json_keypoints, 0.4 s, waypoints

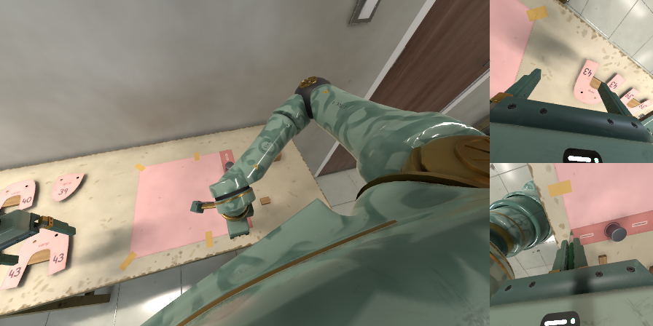R 251 -98 93, 1 0 -100, 94 -33 1, 10. L 458 339 139, 0 0 -100, 0 100 0, 110. Base. Head -33 54. Camera 115 -40 600, 49 -32 -81, -55 -84 0
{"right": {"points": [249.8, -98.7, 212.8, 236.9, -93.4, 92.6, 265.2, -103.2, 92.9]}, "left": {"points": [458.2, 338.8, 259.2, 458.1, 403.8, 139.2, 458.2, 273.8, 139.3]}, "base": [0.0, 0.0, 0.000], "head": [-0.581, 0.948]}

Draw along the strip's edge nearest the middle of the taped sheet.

{"right": {"points": [250.9, -100.0, 196.9, 242.7, -96.3, 76.8, 261.6, -102.9, 77.0]}, "left": {"points": [458.1, 338.8, 259.1, 458.1, 403.7, 139.0, 458.2, 273.7, 139.1]}, "base": [0.1, 0.1, 0.000]}
